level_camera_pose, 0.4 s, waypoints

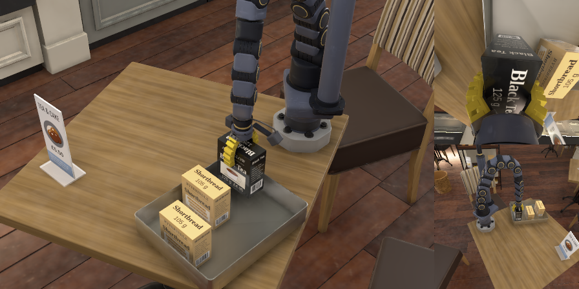R 64 901 1027, 0 100 0, -73 -1 -69, 55. Camera 1776, 1 65 76, 100 -1 0
R516725507500600500427499431055

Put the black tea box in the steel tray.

R516728507500600502427501431045
